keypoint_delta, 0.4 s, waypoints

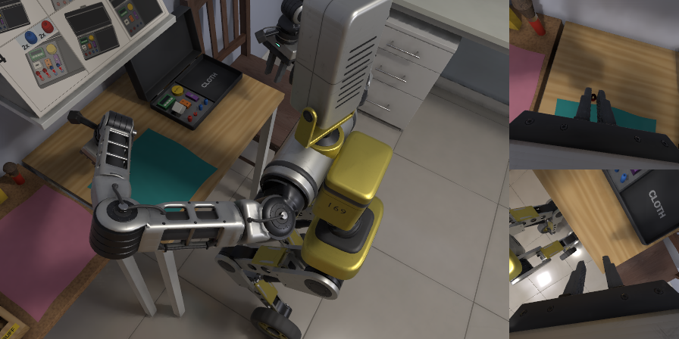R 132 807 875, -15 98 -12, -63 0 77, 32. L -337 875 611, -47 84 27, 50 0 87, 11. Base. Camera 939, 8 83 55, 100 -9 0

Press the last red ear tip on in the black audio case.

R500500500 L635479557499501496504501505 B500500500
